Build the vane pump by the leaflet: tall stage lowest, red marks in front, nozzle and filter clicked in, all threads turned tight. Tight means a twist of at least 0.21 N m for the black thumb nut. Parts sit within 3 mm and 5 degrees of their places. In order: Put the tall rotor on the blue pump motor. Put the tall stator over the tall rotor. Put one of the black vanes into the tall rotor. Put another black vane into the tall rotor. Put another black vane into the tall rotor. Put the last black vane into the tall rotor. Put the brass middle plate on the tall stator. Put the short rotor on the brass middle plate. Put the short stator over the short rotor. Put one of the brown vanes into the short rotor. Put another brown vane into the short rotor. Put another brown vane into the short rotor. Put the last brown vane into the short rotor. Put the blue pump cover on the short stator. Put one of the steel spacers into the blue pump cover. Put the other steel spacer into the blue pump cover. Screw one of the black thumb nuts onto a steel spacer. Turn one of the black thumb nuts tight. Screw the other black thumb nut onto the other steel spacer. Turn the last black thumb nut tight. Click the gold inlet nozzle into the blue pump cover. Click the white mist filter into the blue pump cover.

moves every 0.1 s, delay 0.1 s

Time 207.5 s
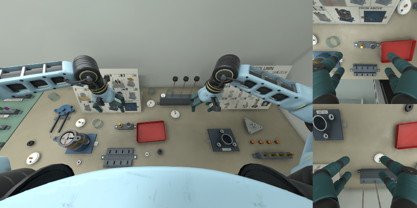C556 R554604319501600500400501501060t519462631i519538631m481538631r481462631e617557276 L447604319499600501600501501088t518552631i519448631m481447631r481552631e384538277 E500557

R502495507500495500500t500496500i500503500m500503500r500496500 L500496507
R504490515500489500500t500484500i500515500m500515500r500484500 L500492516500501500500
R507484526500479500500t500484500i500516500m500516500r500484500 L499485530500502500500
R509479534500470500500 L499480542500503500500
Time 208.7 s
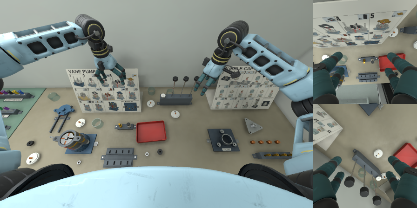C556 R561590343500600499433500425092t519446631i519554631m481554631r481446631e609552287 L446588353500600499600500492088t518552631i519448631m481447631r481552631e399532293 E500557

R511481539501454500500 L499477547501503500500
R511482541501455500500 L499482536
R512485544501456500500 L499489522
R512488545501458500500
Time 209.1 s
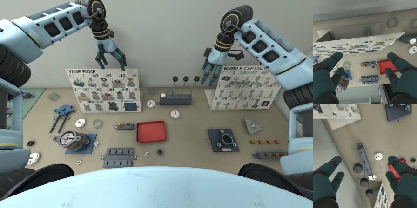C557 R564584355500600499475499403092t519446631i519554631m481554631r481446631e603549292 L446581369501600499599499488088t518552631i519448631m481447631r481552631e412531300 E500557

R511491541501465500500 L499497503501501501500
R509494534501473500500
R506497522501483499500
hold
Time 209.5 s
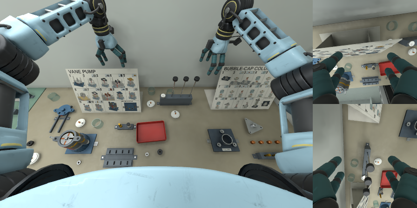C557 R568581368499600499514499401092t519446631i519554631m481554631r481446631e594545299 L446579372500600500599500487088t518552631i519448631m481447631r481552631e416530301 E500557

hold
hold
R500499499
hold
